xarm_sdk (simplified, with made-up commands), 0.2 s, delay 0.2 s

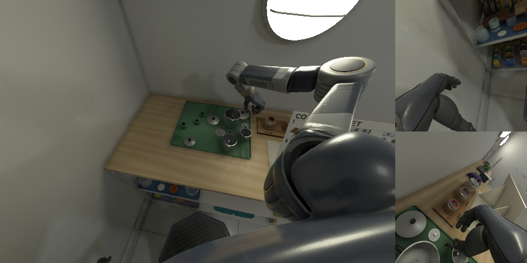R 459 -490 949, -1 1 -100, -46 -89 0, 21, tips 15 29 125, 24 65 125, 6 65 125, -10 40 66, -22 39 59. L 140 363 601, 0 0 -100, -100 -10 0, 96, tips 15 12 123, 21 -106 124, 4 -106 125, -13 -107 122, -28 -104 102. Base. Camera 99 -31 1459, 55 -25 -80, -41 -91 0
right.set_servo_cartesian([458.7, -489.8, 949.3, 180.0, 0.8, -27.4])
right.set_gripper_position(185)
right.move_thumb(14.7, 28.8, 124.5)
right.move_index(23.9, 64.9, 125.5)
right.move_middle(6.0, 64.5, 125.1)
right.move_ring(-9.8, 40.0, 65.9)
right.move_little(-21.6, 38.9, 59.4)
left.set_servo_cartesian([140.2, 362.9, 601.4, -179.9, -0.2, -84.4])
left.set_gripper_position(850)
left.move_thumb(15.0, 12.0, 123.1)
left.move_index(21.1, -105.7, 124.2)
left.move_middle(4.0, -106.2, 125.3)
left.move_ring(-12.6, -106.9, 121.5)
left.move_little(-28.2, -104.4, 102.2)
base.move(0.0, 0.0, 0.0)

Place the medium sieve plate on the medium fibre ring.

right.set_servo_cartesian([482.7, -398.9, 930.2, 179.8, 0.3, -29.8])
right.set_gripper_position(186)
right.move_thumb(14.5, 28.7, 124.5)
right.move_index(23.4, 64.4, 125.5)
right.move_middle(6.0, 64.6, 125.0)
right.move_ring(-9.8, 39.9, 65.9)
right.move_little(-21.4, 38.9, 59.4)
left.set_servo_cartesian([140.3, 362.9, 601.3, -179.8, -0.2, -84.4])
